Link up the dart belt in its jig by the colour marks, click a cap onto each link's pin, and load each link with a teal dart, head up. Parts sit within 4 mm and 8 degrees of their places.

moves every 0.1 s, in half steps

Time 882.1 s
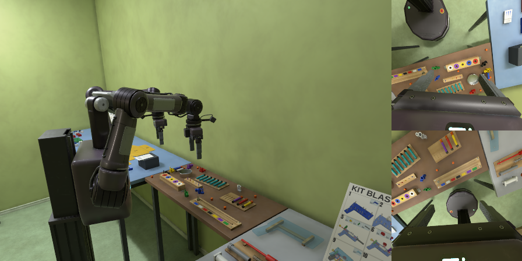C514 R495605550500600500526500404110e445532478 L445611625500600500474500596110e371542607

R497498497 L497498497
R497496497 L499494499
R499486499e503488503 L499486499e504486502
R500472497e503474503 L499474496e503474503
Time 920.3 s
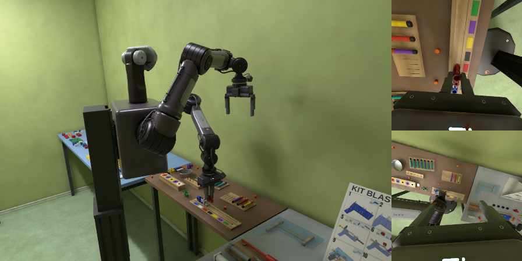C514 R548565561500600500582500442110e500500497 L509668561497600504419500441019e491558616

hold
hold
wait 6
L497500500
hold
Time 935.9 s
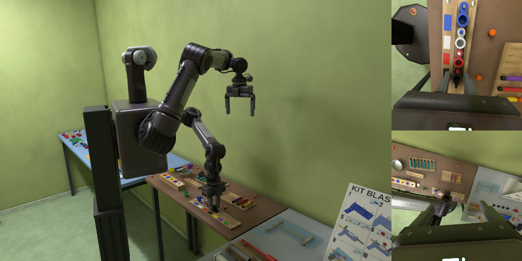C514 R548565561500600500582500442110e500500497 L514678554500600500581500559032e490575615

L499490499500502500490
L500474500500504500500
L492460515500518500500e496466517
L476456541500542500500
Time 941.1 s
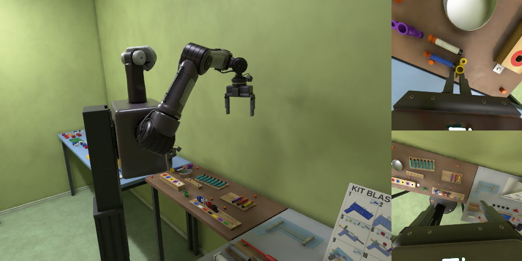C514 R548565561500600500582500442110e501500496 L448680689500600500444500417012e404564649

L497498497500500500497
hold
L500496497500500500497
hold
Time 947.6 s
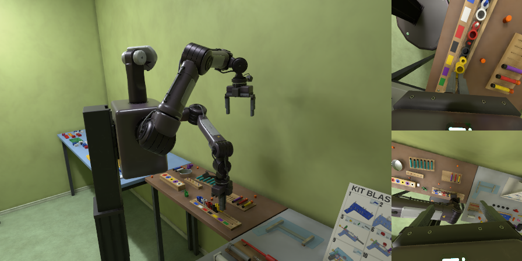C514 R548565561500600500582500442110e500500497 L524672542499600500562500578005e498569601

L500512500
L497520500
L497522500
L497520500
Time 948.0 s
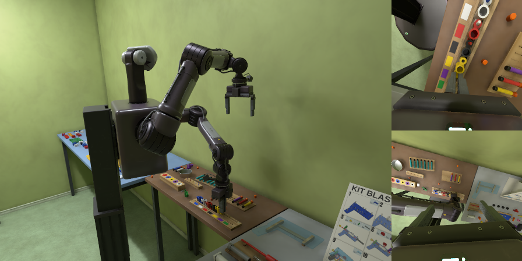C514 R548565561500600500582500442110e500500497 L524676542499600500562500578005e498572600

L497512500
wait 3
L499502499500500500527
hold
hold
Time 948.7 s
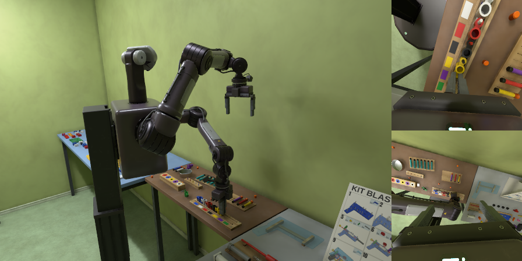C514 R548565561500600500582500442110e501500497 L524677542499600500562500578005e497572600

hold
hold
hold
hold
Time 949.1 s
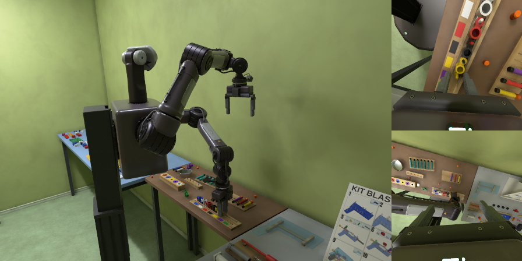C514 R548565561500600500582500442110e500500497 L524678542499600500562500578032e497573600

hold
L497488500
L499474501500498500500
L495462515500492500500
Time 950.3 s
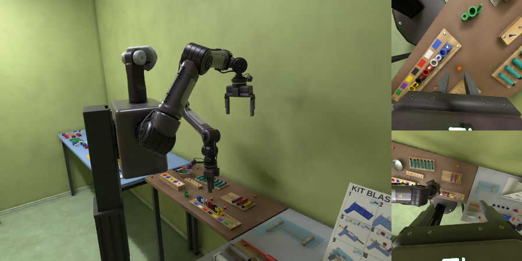C514 R548565561500600500582500442110e500500497 L512668583499600500528500596035e474564635

L468500616500472500500e414488560
L470498615500472500500
L470498615501474501500
L469500613503474500500
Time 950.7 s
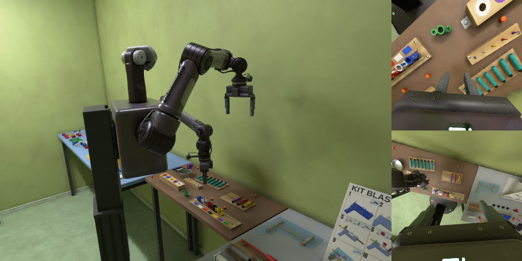C514 R548565561500600500582500442110e501500497 L505669612499600500505500600035e455562647

L469498613501472499500e424492527
L469498613500472500500
L470498615500472500500
L469498613501472499500
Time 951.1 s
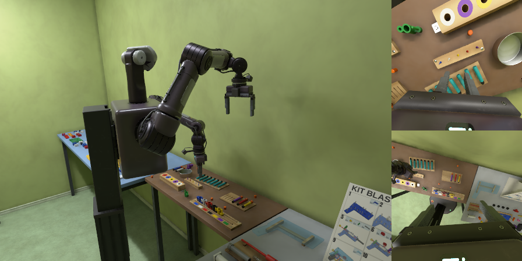C514 R548565561500600500582500442110e501500496 L498669638500600499483501599035e437561652

L469498613503472500500
L470498612501474501500
L471498613500474500500e481496504
L470498615501472499500
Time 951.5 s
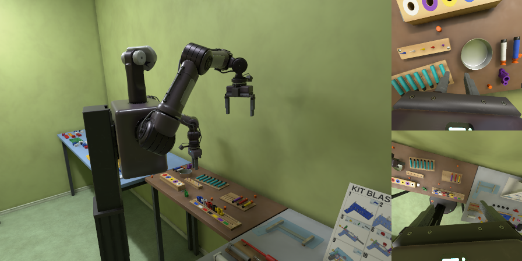C514 R548565561500600500582500442110e501500496 L492669660499600499465501594035e428562652

L470496615503472500500
L467498612501472501500
L470498609501474499500
L473498598501476499500
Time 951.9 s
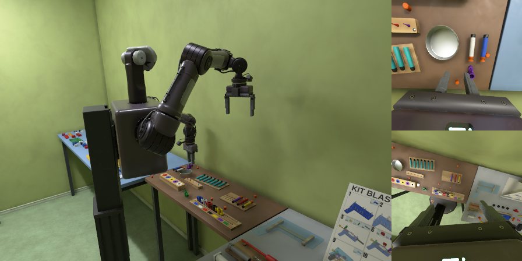C514 R548565561500600500582500442110e501500496 L485669686500600499446500584035e429563652

L478496580501480499500
L487502550503488500500
L494516520e531508498
L496520501e526504498
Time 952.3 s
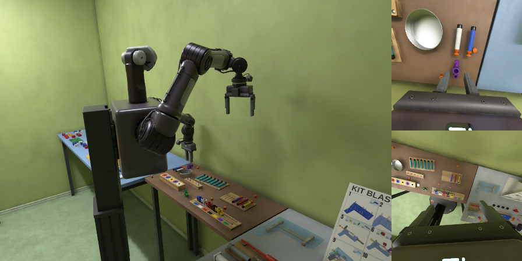C514 R548565561500600500582500442110e501500496 L482671698500600500438500579035e434564652

Re498502510 L499514496500500500500e519508496
L499508496
L500504497
hold
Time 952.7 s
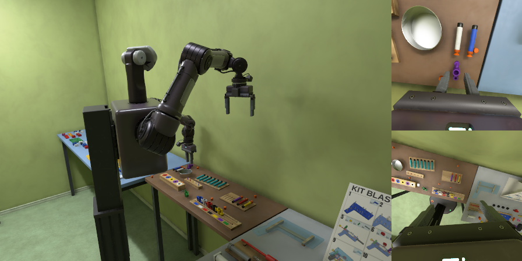C514 R548565561500600500582500442110e500500496 L482673698500600500438500579035e435565652

hold
hold
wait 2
L497496494
hold
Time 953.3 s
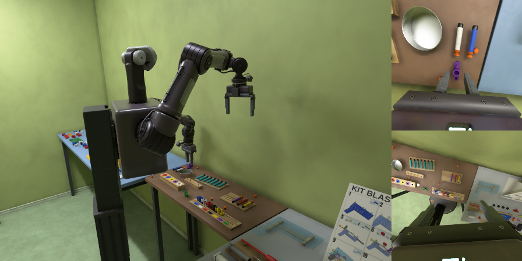C514 R548565561500600500582500442110e500500496 L482673698500600500438500579035e435565652

hold
hold
L499510496
L499524496
L499532496
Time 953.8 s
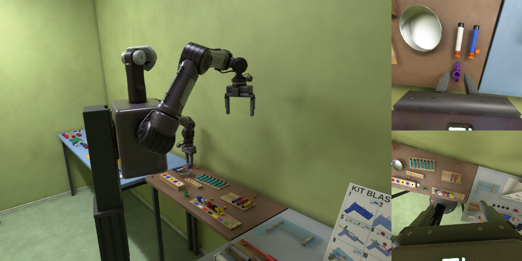C514 R548565561500600500582500442110e500500496 L482675698500600500438500579035e436567652

L497528497501498499478
L497516497
L497502497500500500500
hold
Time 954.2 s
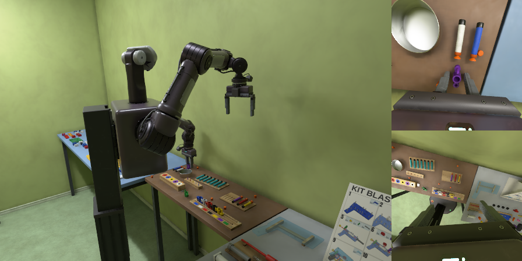C514 R548565561500600500582500442110e500500496 L481681698500600500438500578031e438569651

hold
hold
L499496496
L499482496500500500492
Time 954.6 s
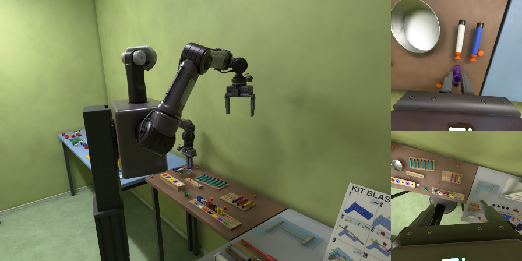C514 R548565561500600500582500442110e500500496 L481680697500600500438500578019e438569651

L497462497500504500500
L500442492500522500500
L502430482500542500500
L510444452500564500500
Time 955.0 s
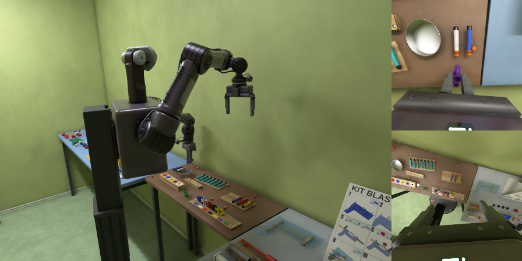C514 R548565561500600500582500442110e500500496 L482668695500600500457500590019e432563652

L517466421500580500500
L524484402501586501500
L527494394500588500500
L527496391500588500500
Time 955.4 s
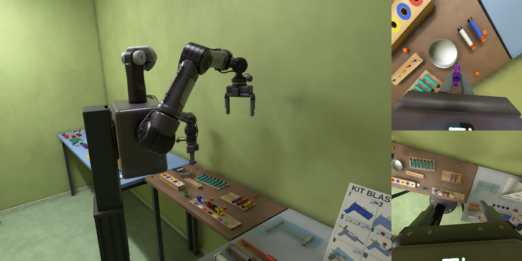C514 R548565561500600500582500442110e500500496 L488665673500600500522500597019e426560652

L527496391500586500500
L527496391499586501500
L527496391499588501500
L527496391500588500500
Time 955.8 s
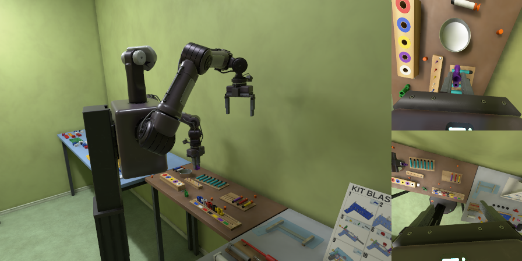C514 R548565561500600500582500442110e500500496 L495665650500600501578500562019e429560652

L527496391499586499500
L527496391499586499500
L526498392500588500500
L526498392500588500500
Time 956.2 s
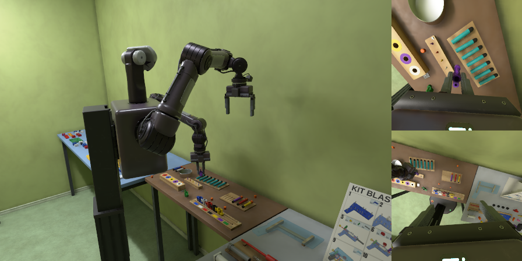C514 R548565561500600500582500442110e500500496 L501664626500600501600500499019e440559651

L528496392500588500500
L528496392500586500500e588492471
L527496391500586500500e588490465
L527496391500586500500e587494458
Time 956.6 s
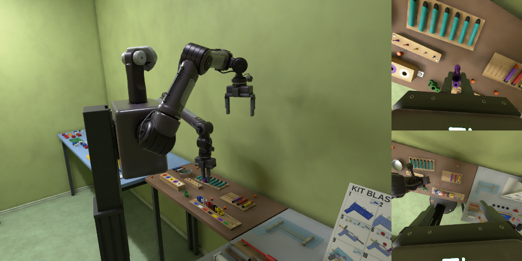C514 R548565561500600500582500442110e500500497 L507664605500600501583500444019e458557646

Re503502506 L526496392500588500500e588492448
L526496392500588500500e587490441
L527496391497586500500e582492435
L527496391499586501500
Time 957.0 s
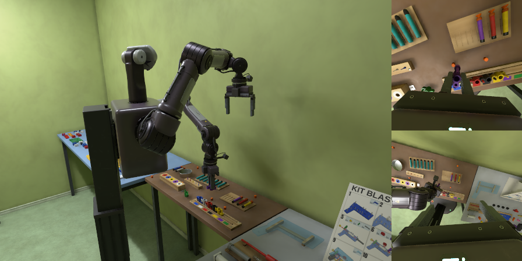C514 R548565561500600500582500442110e501499496 L514663579500600500522500402019e477556633

L528496392500588500500
L528498392500588500500
L528496392499586499500
L527494394499586499500
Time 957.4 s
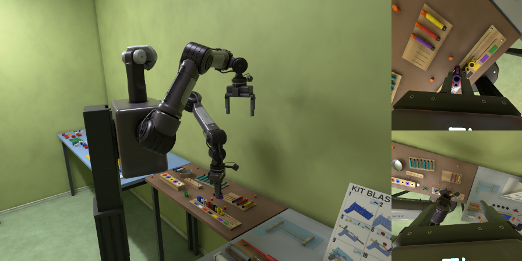C514 R548565561500600500582500442110e501499496 L520663558500600500464500407019e492554614

L524496399499582499500e541486403
L519498414499568499500
L514500435500552500500
L508512465500530500500
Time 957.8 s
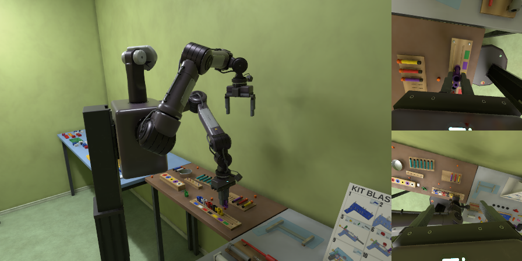C514 R548565561500600500582500442110e500499496 L525663538500600500420500440019e499552595

L503524492
L499524501
L499516501
L499508501
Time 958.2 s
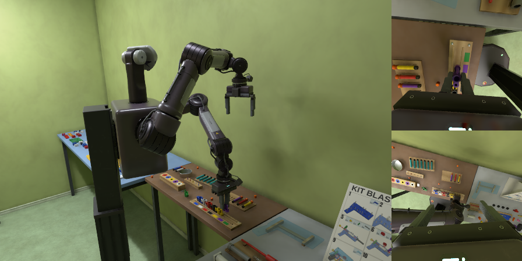C514 R548565561500600500582500442110e500499496 L526668538500600500419499441019e500555593

L497504500
L497502500
hold
hold
L497500500
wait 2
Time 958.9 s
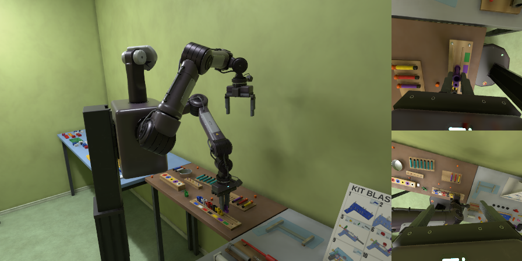C514 R548565561500600500582500442110e500499496 L525669538500600500419500441019e500556593

hold
hold
hold
L499500501
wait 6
L499506499500500497500
L500512497502500496500
L500512497
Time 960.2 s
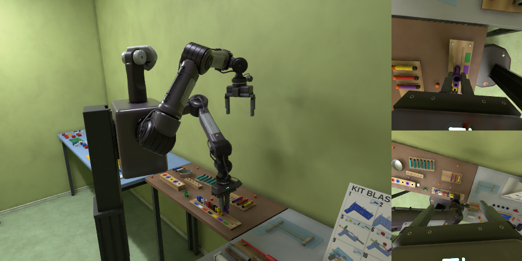C514 R548565561500600500582500442110e500499496 L526670538501600500419501441019e500557592

L500506500
L497504500
L496504501
L496504501
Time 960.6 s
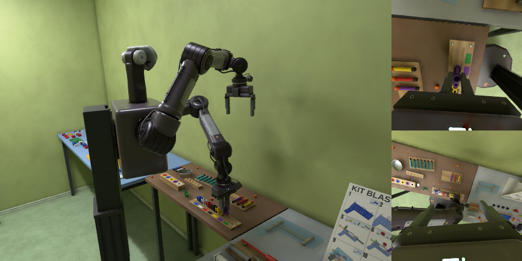C514 R548565561500600500582500442110e500499496 L526672538501600500419501441019e500558592

L497504500
L499512499
L499520499
L500522500
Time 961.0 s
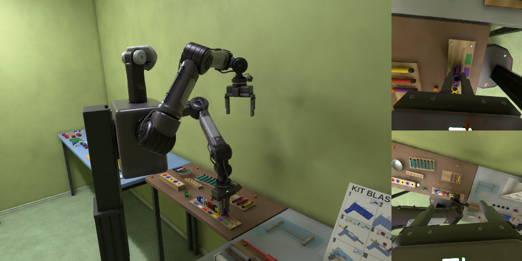C514 R548565561500600500582500442110e500499496 L525674538501600500419501441019e501560591

L500518500
L497510500
hold
L499500501
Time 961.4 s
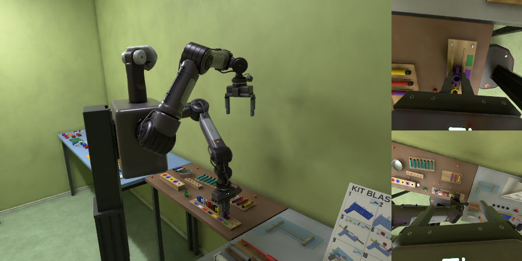C514 R548565561500600500582500442110e500499496 L526677538501600500419501441019e501562591

hold
L499500501500498500513
hold
hold
hold
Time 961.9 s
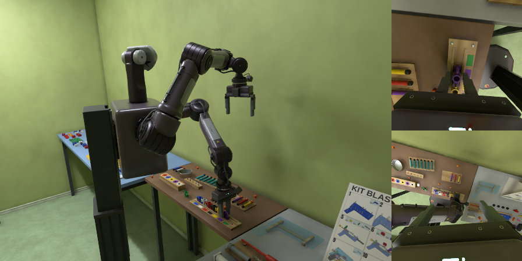C514 R548565561500600500582500442110e500499496 L526678538501600500420501441030e501562591

L499496499
L499484499500502500500
L494470503
L481458520500506500500
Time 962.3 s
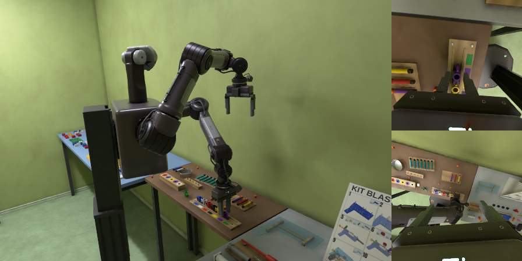C514 R548565561500600500582500442110e500499496 L525674538501600500419501441032e500560592

L466456542500512500503
L449472566500514500500
L436490584500514500500
L430498592501514501500
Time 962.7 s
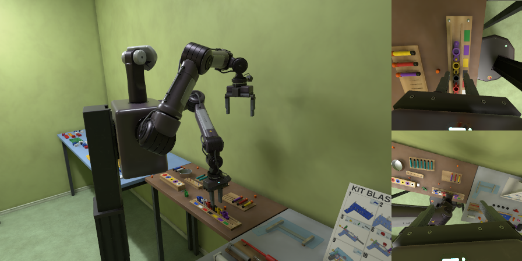C514 R548565561500600500582500442110e500499496 L517668549502600500414501448033e495552606

L428500591501514501500e452502593
L427500589499514501500e432532612
L428500591499514501500e415536614
L430500592501514501500e405530601
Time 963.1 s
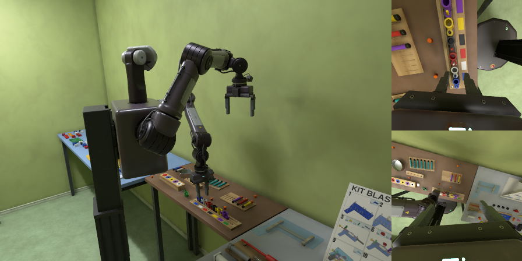C514 R548565561500600500582500442110e500500496 L501668569501600499409501458035e480555630

L430500589501512501500e392530592
Re503504506 L433500586501512501500e375534583
L434498582501512501500e369530567
L443498568501512501500e383520548
